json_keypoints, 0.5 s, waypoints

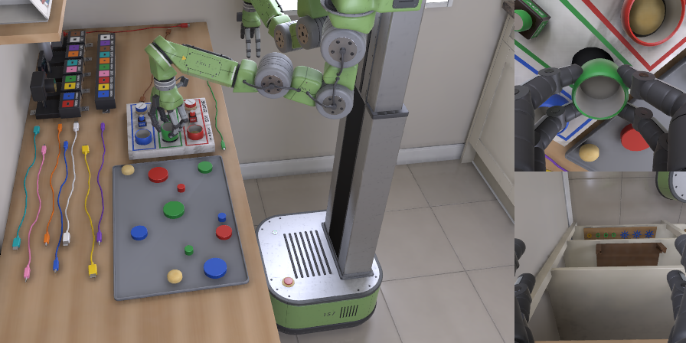R 188 -543 -5, 0 0 -100, 0 100 0, 126, tips 18 -74 147, 18 74 147, -18 74 147, -18 -74 147. L 532 47 73, -1 1 -100, -68 73 1, 28, tips 19 21 146, 18 -23 146, -18 -22 146, -18 22 146. Base. Camera 551 1483 1157, -15 -74 -66, -98 17 3
{"right": {"points": [188.0, -543.3, 115.4, 187.7, -616.2, -4.7, 187.8, -470.1, -4.5], "thumb": [18.4, -73.8, 146.7], "index": [18.4, 73.7, 146.7], "middle": [-18.4, 73.7, 146.7], "ring": [-18.4, -73.7, 146.7]}, "left": {"points": [532.4, 46.3, 192.7, 515.3, 64.7, 73.0, 547.8, 29.7, 72.5], "thumb": [19.5, 21.2, 146.0], "index": [18.4, -22.6, 146.0], "middle": [-18.4, -22.2, 145.8], "ring": [-18.4, 22.1, 145.8]}, "base": [0.0, 0.0, 0.000]}

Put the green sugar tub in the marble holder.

{"right": {"points": [187.8, -542.9, 115.6, 187.6, -616.0, -4.4, 187.6, -469.9, -4.4]}, "left": {"points": [531.5, 35.9, 187.2, 520.6, 48.2, 67.2, 542.1, 23.3, 67.3], "thumb": [18.9, 4.8, 139.4], "index": [18.4, 1.2, 137.1], "middle": [-18.4, 1.2, 136.8], "ring": [-18.4, -0.9, 136.8]}}
